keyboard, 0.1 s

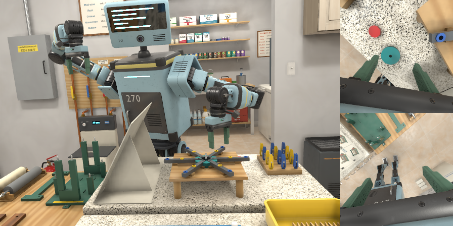R -449 19 1375, 0 100 0, -87 0 50, 110. L 188 355 1134, 1 100 0, -83 0 -56, 76. Base. Camera 1336, -1 18 98, 100 6 0

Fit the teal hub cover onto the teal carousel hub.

L> d1 f13 w2
